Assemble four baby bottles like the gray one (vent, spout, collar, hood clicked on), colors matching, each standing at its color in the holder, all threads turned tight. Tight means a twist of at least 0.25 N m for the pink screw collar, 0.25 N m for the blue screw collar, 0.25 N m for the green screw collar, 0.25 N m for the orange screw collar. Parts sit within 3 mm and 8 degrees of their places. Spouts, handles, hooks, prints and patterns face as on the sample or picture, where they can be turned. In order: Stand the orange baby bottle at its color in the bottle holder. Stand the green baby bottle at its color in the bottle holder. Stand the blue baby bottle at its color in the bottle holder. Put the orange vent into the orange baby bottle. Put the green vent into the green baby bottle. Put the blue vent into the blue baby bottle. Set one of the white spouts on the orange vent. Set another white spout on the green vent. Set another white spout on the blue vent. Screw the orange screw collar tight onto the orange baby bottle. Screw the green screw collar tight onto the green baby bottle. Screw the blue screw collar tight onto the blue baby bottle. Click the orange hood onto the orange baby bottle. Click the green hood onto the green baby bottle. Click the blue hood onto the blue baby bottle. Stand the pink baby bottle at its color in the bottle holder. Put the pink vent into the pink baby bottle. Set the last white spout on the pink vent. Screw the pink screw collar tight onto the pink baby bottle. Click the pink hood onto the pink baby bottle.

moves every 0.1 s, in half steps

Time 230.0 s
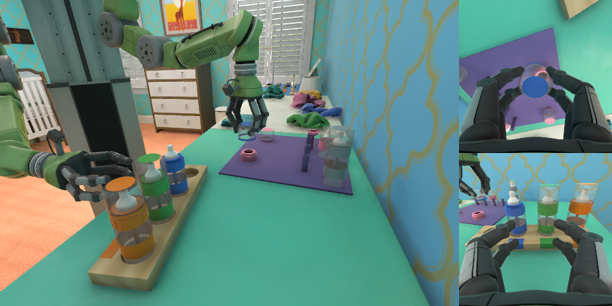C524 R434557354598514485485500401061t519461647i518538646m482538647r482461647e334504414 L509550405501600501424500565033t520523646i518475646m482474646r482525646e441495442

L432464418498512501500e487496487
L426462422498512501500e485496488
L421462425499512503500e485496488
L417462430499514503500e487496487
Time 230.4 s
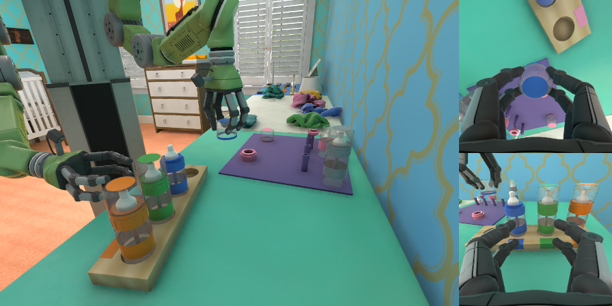C524 R434557354598514485485500401061t519461647i518538646m482538647r482461647e334504414 L492541387501600500431500572033t520523646i518475646m482474646r482525646e438494440

L414464434498514501500e487496487
L413464435498512501500e489492486
L414466437499512503500e491490479
L417472437499512503500e494490476
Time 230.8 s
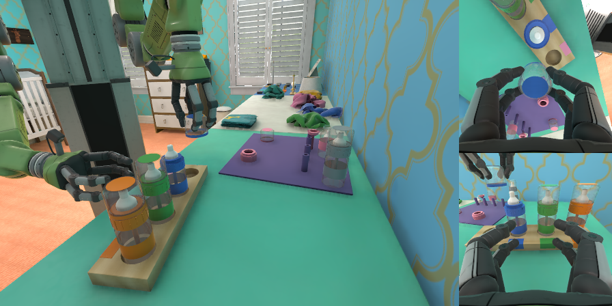C524 R434557354598514485485500401061t519461647i518538646m482538647r482461647e334504414 L474534373501600500438500578033t520523646i518475646m482474646r482525646e435493437

L421480441500512500500e494494473
L436488453500508500500e495496477
L453494468499506503500e496498483
L476496485
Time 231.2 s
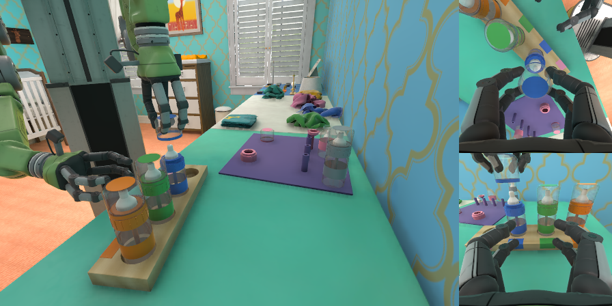C524 R434557354598514485485500401061t519461647i518538646m482538647r482461647e334504414 L463532365501600500442500582033t520523646i518475646m482474646r482525646e434492432

hold
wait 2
Li501545475m501545476r501457477
hold
hold
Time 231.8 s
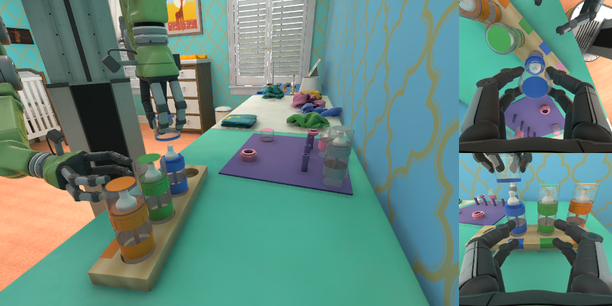C524 R434557354598514485485500401061t519461647i518538646m482538647r482461647e334504414 L462532364500600500443500582033t520523646i518475646m482474646r482525645e434491432

L498504501
L500512500497500499500
L504518502495500503500t498468485i501545475m501545476r501457477
L506522506492500510500i501545475m501545476r501457477
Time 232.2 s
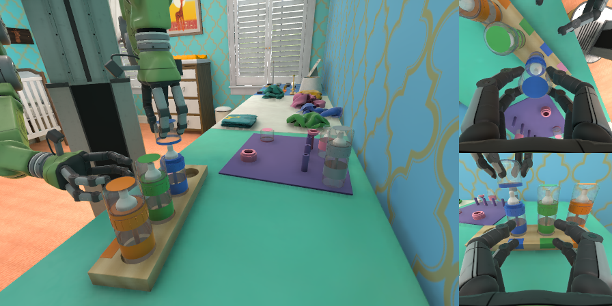C524 R434557354598514485485500401061t519461647i518538646m482538647r482461647e334504414 L462535364498600498442501582033t519523646i518475646m482474646r482525645e434493433

L508526509488500518500i501545475m501545476r501457477
L509530511486500519500i501545475m501545476r501457477
L508528509488500518500i501545475m501545476r501457477
L507522507490500514500i501545475m501545476r501457477
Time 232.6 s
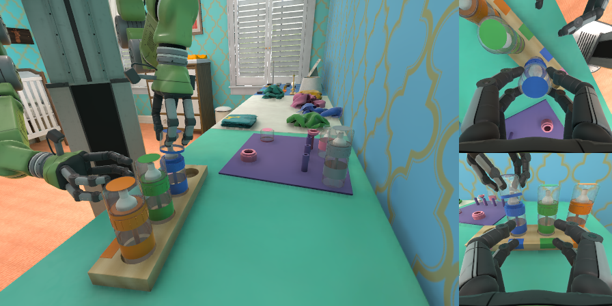C524 R434557354598514485485500401061t519461647i518538646m482538647r482461647e334504414 L464540365485598489442500582033t519523646i518475646m482474646r482525645e435497436

L502516503i501545474m501545476r501457476
L498512501i501545474m501545476r501457476
L494508499i501545474m501545476r501457476
L493502497i501545474m501545476r501457476
